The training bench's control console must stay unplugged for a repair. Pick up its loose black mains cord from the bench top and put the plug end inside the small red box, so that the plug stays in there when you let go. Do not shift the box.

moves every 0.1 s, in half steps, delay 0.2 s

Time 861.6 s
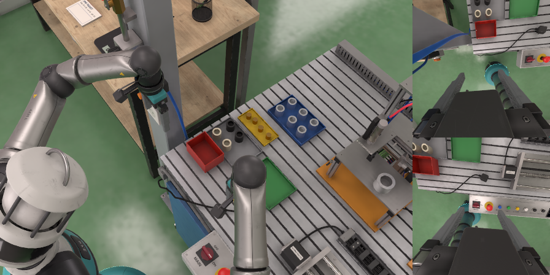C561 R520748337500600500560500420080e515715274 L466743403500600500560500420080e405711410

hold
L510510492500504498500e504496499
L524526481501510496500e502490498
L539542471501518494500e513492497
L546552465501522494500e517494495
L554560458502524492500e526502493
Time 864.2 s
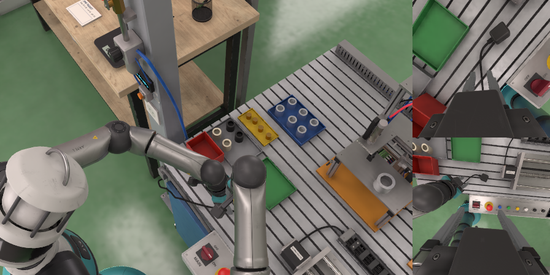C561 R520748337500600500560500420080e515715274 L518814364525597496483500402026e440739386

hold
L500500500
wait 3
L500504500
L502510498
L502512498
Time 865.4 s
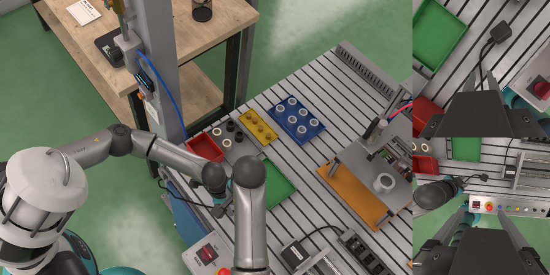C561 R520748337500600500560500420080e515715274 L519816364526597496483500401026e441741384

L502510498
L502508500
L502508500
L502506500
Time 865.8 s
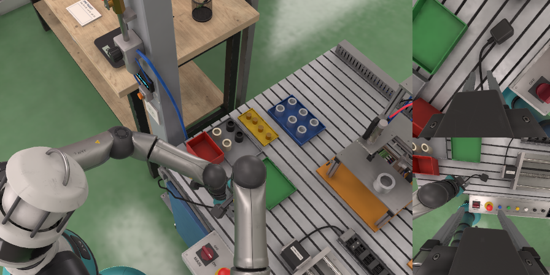C561 R520748337500600500560500420080e515715274 L519819363525597496483500402026e441742383

L502508498
L502506498
L502506500
L502506500
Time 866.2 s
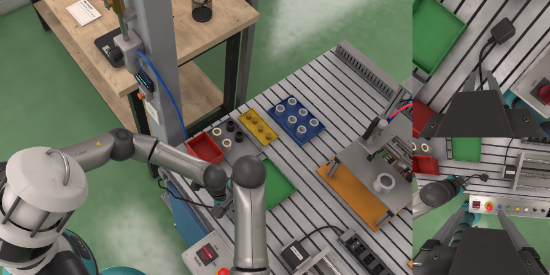C561 R520748337500600500560500420080e515715274 L520820363525597496483500401026e442743382

L500506498
L500506498
L502506500
L502506500
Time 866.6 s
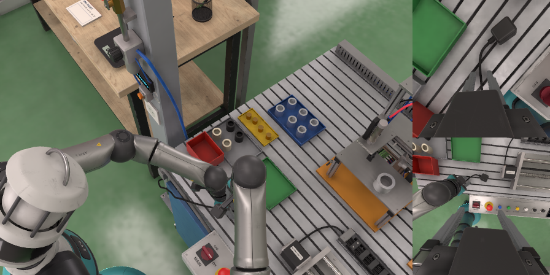C561 R520748337500600500560500420080e515715274 L520821363525597496483500402026e442743381

L500500500
hold
hold
hold
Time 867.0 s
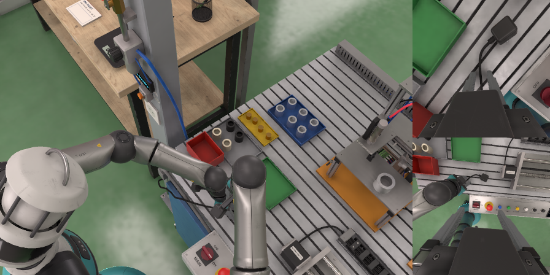C561 R521748337500600500560500420080e515715274 L520822363525597496483500402026e442744381

hold
hold
L500500500500500500474
hold
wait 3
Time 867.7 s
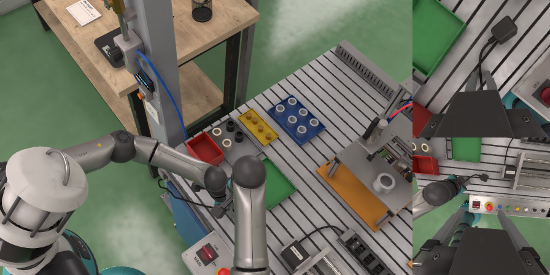C561 R520748337500600500560500420080e515715274 L520822363525597496483500402015e442743381

hold
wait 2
L493474505
L483448511498498500500
L480436518498486500500
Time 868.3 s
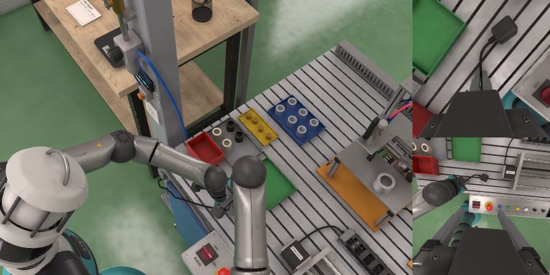C561 R520748337500600500560500420080e515715274 L520822363525597496483500402005e442743381

L480440518500472502500
L480440516500464502500
L481442514499462504500
L480442516497462504500
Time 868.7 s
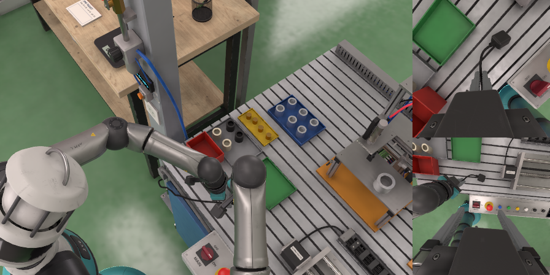C561 R520748337500600500560500420080e515715274 L516810366526597498493500400005e438737388

L481440514498462502500
L478442516500464502500
L477444522500464502500
L474448525500462502500
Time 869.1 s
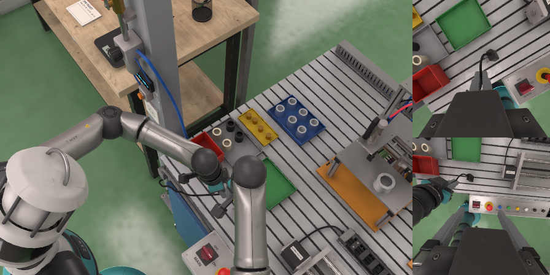C561 R521748337500600500560500420080e515715274 L512797370524597504521499402005e436731393

L471452531500462502500
L468456534498462502500
L467464540498462502500
L464474546500462502500
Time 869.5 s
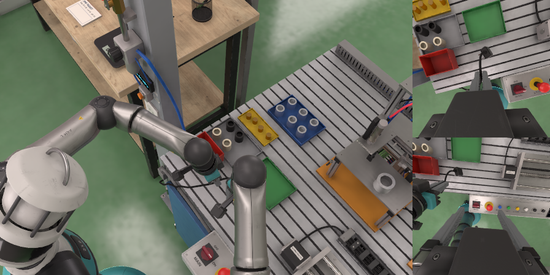C561 R520748337500600500560500420080e515715274 L506786375521597510547499412005e432726397

L462480547500462502500
L461486549498464502500
L463494552498464502500
L463498552500462502500
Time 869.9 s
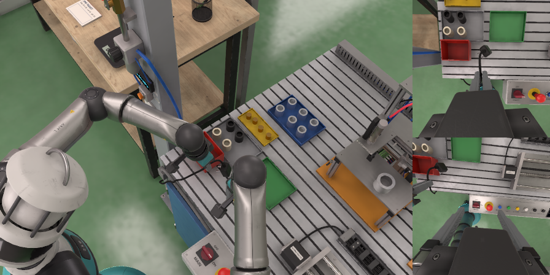C561 R521748337500600501560500420080e515715274 L498780385516598515570499429005e426723401

L463500552500464502500
L463502550500474502500
L464502548500486502500
L472500537
